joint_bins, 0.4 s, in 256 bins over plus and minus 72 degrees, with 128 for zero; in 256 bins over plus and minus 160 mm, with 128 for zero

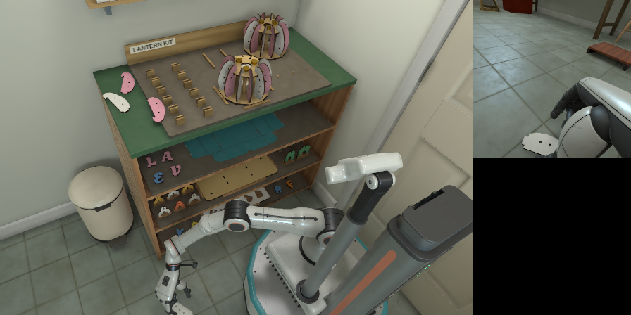R joints -56 82 65 43 62 -115, 232 573 85, -36 -19 -91, -46 89 0, 53, tips 22 13 177, 21 112 178, 8 62 106, -14 57 94, -30 55 85. Torso joints 31. Base. Camera -261 678 1699, 54 -37 -75, -49 -87 7

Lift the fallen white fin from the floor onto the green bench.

128 130 126 128 128 128 60 128 138 128 128 121 128 128 128 128 128 128 128 128 128 128 128 128 128 128
